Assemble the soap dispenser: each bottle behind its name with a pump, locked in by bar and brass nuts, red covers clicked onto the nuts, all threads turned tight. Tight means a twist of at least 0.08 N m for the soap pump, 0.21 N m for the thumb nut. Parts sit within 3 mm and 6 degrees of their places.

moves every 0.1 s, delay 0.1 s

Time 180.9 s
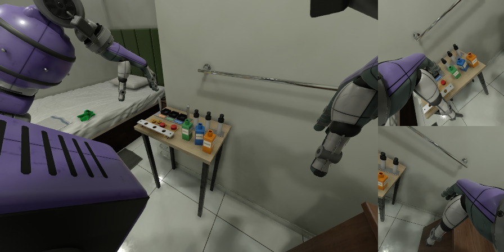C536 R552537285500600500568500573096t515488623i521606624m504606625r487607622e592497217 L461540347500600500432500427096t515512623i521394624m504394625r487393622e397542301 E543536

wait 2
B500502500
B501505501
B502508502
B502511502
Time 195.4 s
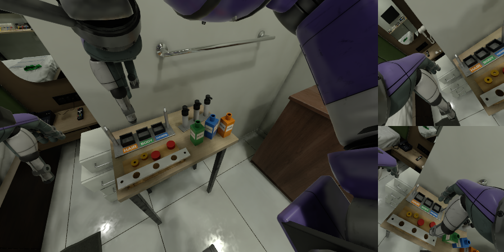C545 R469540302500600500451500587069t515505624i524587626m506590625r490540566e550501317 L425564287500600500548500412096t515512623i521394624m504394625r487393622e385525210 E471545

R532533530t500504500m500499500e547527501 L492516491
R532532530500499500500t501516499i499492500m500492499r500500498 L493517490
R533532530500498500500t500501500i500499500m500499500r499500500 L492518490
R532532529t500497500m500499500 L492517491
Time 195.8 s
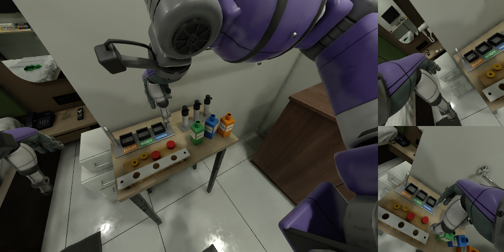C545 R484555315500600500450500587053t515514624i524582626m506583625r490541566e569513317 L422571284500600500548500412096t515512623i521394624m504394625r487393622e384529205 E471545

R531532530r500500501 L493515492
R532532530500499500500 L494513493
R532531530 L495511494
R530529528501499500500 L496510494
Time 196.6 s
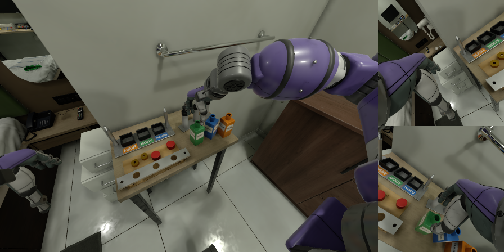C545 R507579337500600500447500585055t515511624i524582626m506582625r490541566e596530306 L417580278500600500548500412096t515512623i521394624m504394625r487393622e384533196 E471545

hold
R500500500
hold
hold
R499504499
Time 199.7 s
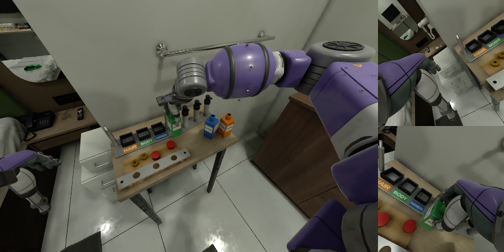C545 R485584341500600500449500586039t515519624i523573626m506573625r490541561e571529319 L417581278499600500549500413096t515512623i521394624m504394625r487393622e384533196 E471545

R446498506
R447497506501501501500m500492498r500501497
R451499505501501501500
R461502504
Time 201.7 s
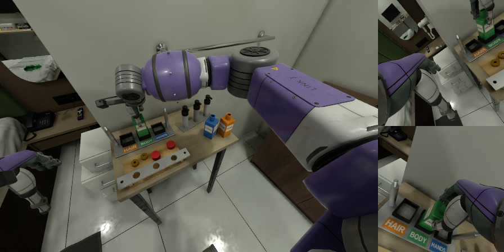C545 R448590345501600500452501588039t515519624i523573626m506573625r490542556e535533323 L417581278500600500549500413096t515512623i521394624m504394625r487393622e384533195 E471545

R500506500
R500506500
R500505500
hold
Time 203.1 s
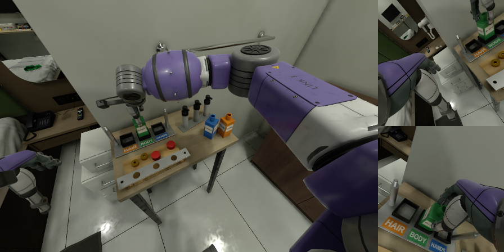C545 R449588345500600500452500587046t515516625i524577626m506577626r490542556e536532323 L417581278500600500549500413096t515512623i521394624m504394625r487393622e384533195 E471545

R535468502500493500500t500496500r500499506
R549479501500491500500r500499506
R556490501500490500500r500499505
R558496502499490500500
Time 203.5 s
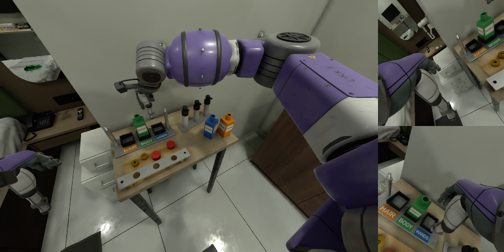C545 R461578345500600500444500583056t515511625i524582626m506582626r490541562e551527323 L417581278500600500549500413096t515512623i521394624m504394625r487393622e384533195 E471545

R559500502499490500500
R559501502500490500500r500500501
R560501502500490499500
R560501501499490499500
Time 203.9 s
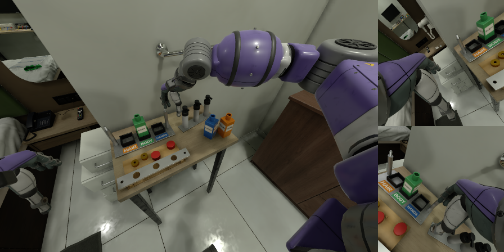C545 R488577346500600501431499573056t515511625i524582626m506583626r490540566e576529317 L417581278500600500549500413096t515512623i521394624m504394625r487393622e384533195 E471545

R559501501499490500500
R557501502500490500500
R555502502500492500500
R547504501500493500500
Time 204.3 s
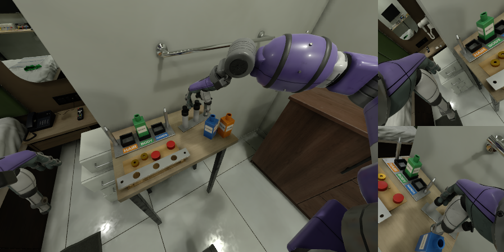C545 R512577347500600500422499563056t515511625i524582626m506583626r490540566e598531304 L417581278500600500549500413096t515512623i521394624m504394625r487393622e384533195 E471545

R532507501500495499500
R518509501500497499500
R508507501
hold
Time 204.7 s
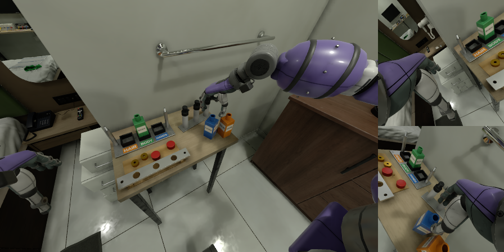C545 R524580347500600500418500558056t515511625i524582626m506583626r490540566e607533295 L417581278500600500549500413096t515512623i521394624m504394625r487393622e384533195 E471545

hold
hold
R499505500
R499512500
R500519499499501500500
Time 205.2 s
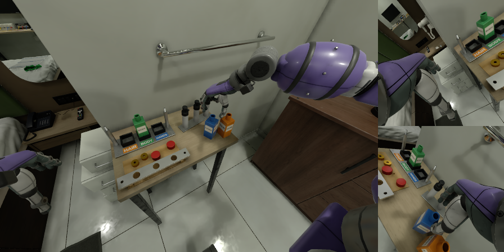C545 R524581347500600500418500558056t515511625i524582626m506583626r490540566e607533294 L417581278500600500549500413096t515512623i521394624m504394625r487393622e384533195 E471545

R500523499499502500500
R500523500
R499522500
R499516500
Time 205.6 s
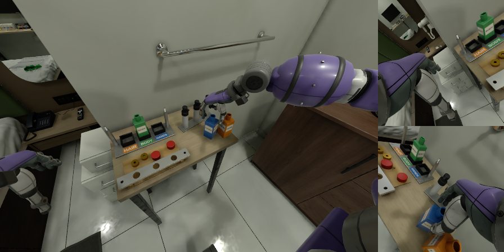C545 R524590347500600499419501559056t515511625i524582626m506583626r490540566e607534295 L417581278500600500549500413096t515512623i521394624m504394625r487393622e384533195 E471545

R500511500
R501506499
R500503500
hold
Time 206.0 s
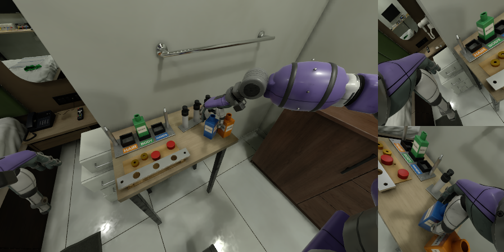C545 R524595347500600499419501559056t515511625i524582626m506583626r490540566e606535295 L417581278500600500549500413096t515512623i521394624m504394625r487393622e384533195 E471545

R500500500
Rt500502500i500498500m500497500
Rt500504500i500496500m500495500
Rt500504500m500495500
Rt500504500i500495500m500494500
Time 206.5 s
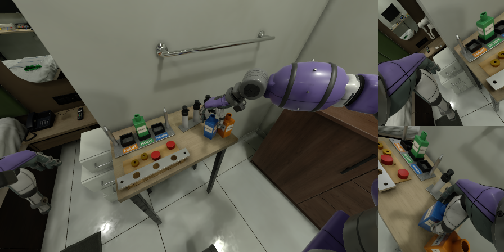C545 R524595347500600500419500559053t515512625i524581626m506580626r490540566e607535295 L417581278500600500549500413096t515512623i521394624m504394625r487393622e384533195 E471545

Rt500504500i500494500m500494500
Rt500504500i500494500m500494500
Rt500504500i500494500m500494500
Rt500500499i500493500m500499500
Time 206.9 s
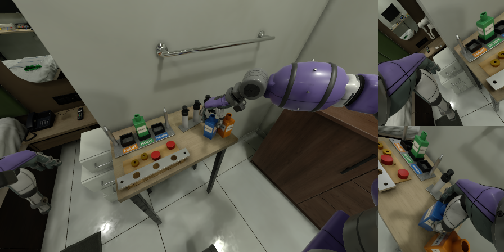C545 R524595347500600500419500559042t515516625i524574626m506574626r490540566e607535295 L417581278500600500549500413096t515512623i521394624m504394625r487393622e384533195 E471545

R500499500t500504499i500497499m500498499
R499493500500501500500t500511498i499496498m500496498r500500498
R497486500t501518497i499495498m500493497r500500497
R490477497501503500500t502518497i499493499m500493498
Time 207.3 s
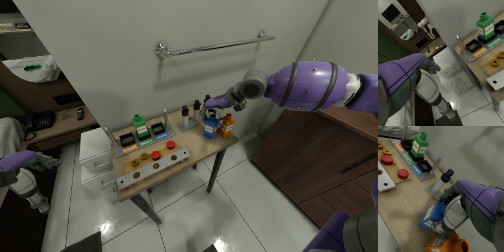C545 R524594347500600499419501559041t515515624i524571626m506572626r490540566e607535295 L417581278500600500549500413096t515512623i521394624m504394625r487393622e384533195 E471545

R481472493500505500500i499492499m500492498r500500497e493493509
R468475488500507500500r500500497e485491518
R457483485500508500500
R450492483500509500500t501516497r500500497
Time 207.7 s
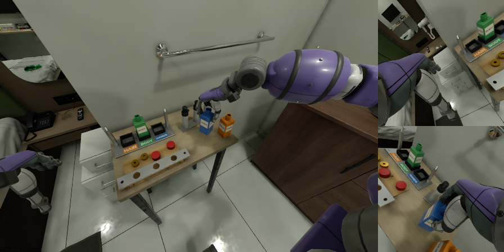C545 R518585345500600500423500564039t515518624i524572626m507572625r490540562e603533299 L417581278499600500549500413096t515512623i521394624m504394625r487393622e383534196 E471545

R449498484500510500500
R447501485500510500500r500501497
R446501488500510500500e446495532
R446500496500510501500 Le500498500
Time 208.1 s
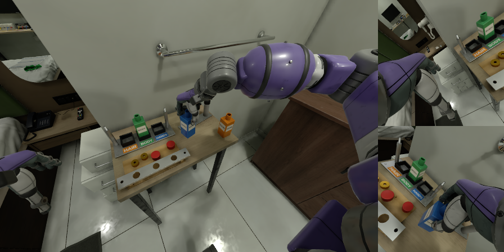C545 R496582338501600500433500574039t515518624i523572626m507572625r490541559e588531311 L417581278499600500549500413096t515512623i521394624m504394625r487393622e384533196 E471545

R448500506500510501500r500501498
R453500520500510501500
R460502530500509500500
R468502534500507500500
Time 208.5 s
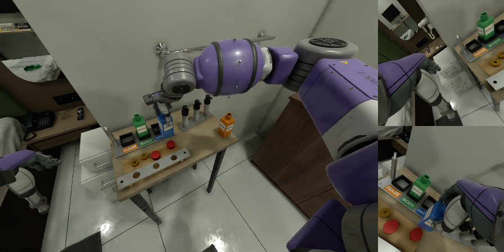C545 R475582340500600500444500583039t515518624i523572626m507572625r490542556e565529321 L417580278499600500549500413096t515512623i521394624m504394625r487393622e384532196 E471545

R475504532501506500500
R485507522501504500500
R491508513
R497506506
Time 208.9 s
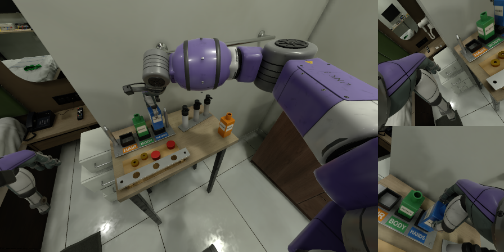C545 R464583351500600500451500587039t515518624i523572626m507572625r490542556e551530323 L417580278499600500549500413096t515512623i521394624m504394625r487393622e384532195 E471545

hold
hold
R501500500500501501500
hold
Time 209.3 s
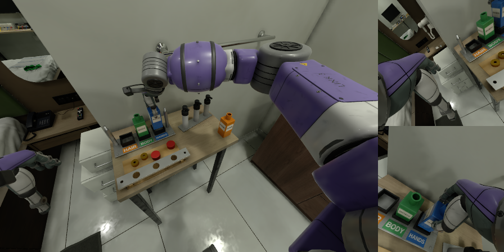C545 R463585353500600500452500588039t515518624i523572626m507572625r490542556e550531323 L417580278500600500549500413096t515512623i521394624m504394625r487393622e384532195 E471545

R500500500500500500500
hold
hold
R500500500
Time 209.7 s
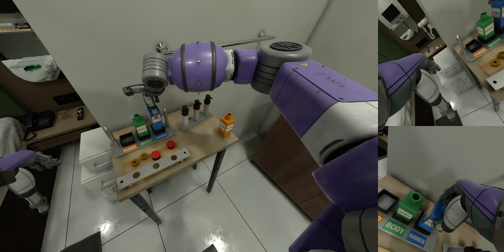C545 R463585353500600500452500588039t515518624i523572626m507572625r490542556e550531323 L417580278500600500549500413096t515512623i521394624m504394625r487393622e384532195 E471545

R500502501
R500504501500499500500
R501506501
R501506501
R501506500
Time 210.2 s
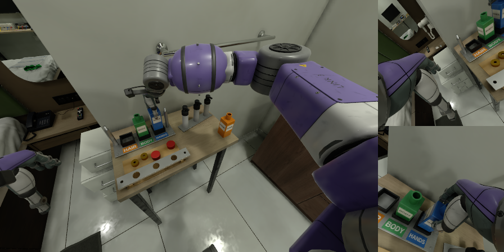C545 R463587354500600500451500587039t515518624i523572626m507572625r490542556e550532323 L417580278500600500549500413096t515512623i521394624m504394625r487393622e384532195 E471545

R500506500
R500507500
R500507500
R500506500
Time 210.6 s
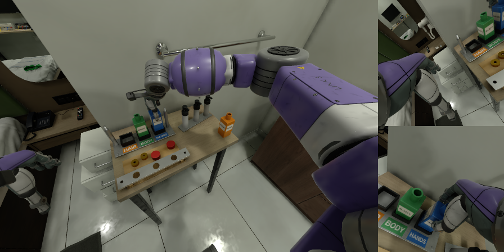C545 R463589354500600500451500587039t515518624i523572626m507572625r490542556e550533323 L417580278500600500549500413096t515512623i521394624m504394625r487393622e384532195 E471545

R499505500
R499505500
R500505500
hold
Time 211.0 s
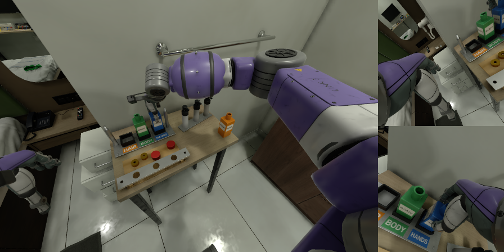C545 R463591354500600500451500587039t515518624i523572626m507572625r490542556e550534323 L417580278500600500549500413096t515512623i521394624m504394625r487393622e384532195 E471545

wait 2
R500500500t500511499i500494499m499494499r500501500
Rt500503500i500498500m500498500r500501500
Rt500499500i500501500m500501500r500499500
R500499500t500499500i500502500m500502500r500499500
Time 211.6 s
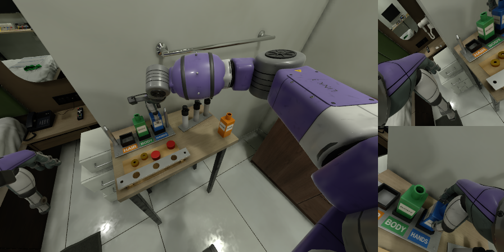C545 R463592354500600500451500587040t515517624i524572626m506572626r490543556e550534323 L417580278500600500549500413096t515512623i521394624m504394625r487393622e384532195 E471545

R500494500t500499500i500502500m500502500
R501486500t500498500i500503500m500503500
R506474499t500494500i500508500m500508500r500500502
R514467499i500508500m500508500r500499505
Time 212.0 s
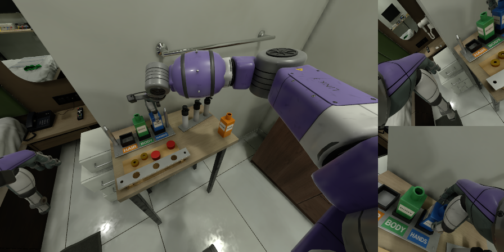C545 R463590354500600500451500587044t515515624i524574626m507574626r490542556e550533323 L417580278500600500549500413096t515512623i521394624m504394625r487393622e384532195 E471545

R529468498t500498500r500500507
R541477498r500499506
R549487498r500499505
R552495497e548498486
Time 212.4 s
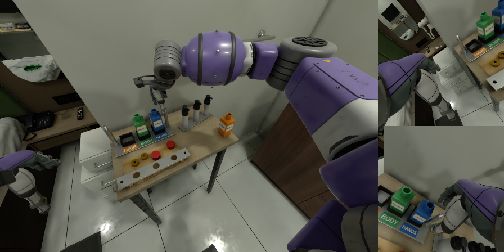C545 R474578353500600500451500587056t515511624i524582626m507582626r490541562e562528322 L417580278500600500549500413096t515512623i521394624m504394625r487393622e384532195 E471545

R554499497r500500502e549498482
R554500497
R555501497
R554500497
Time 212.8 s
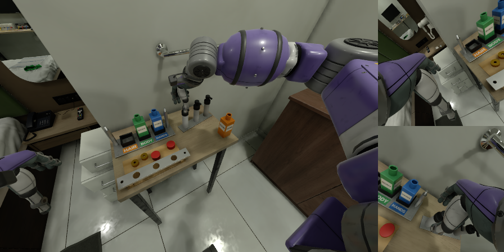C545 R495577352500600500451500587055t515511624i524582626m507582626r490540565e582528315 L417581278500600500549500413096t515512623i521394624m504394625r487393622e384533195 E471545

R555501497
R555501497
R554501497
R552500497
